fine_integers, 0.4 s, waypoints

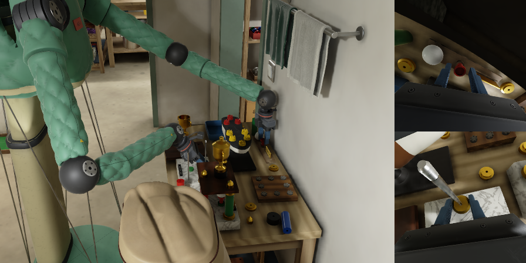R 646 -174 60, 64 5 -76, 8 -100 1, 39. L 937 54 51, 0 0 -100, 36 -93 0, 42. Base. Camera 549 -1619 980, 4 88 -46, 100 -4 0
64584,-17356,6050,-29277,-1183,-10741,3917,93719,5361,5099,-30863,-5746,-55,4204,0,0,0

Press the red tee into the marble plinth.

64484,-17130,5896,-29213,-1179,-10700,5517,93762,5402,5117,-30854,-5744,-41,204,-3,14,4
